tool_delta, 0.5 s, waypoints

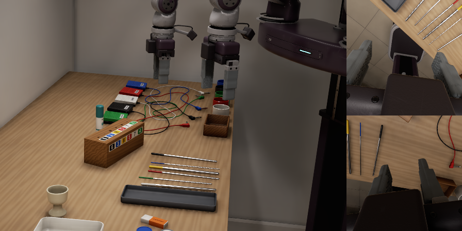R -12 445 1673, 0 100 0, -30 0 95, 43. L 130 383 1360, 0 100 0, -44 0 90, 94. Camera 1467, 2 32 95, 100 -6 0

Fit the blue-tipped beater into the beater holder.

R531383659501501543487 L500499500
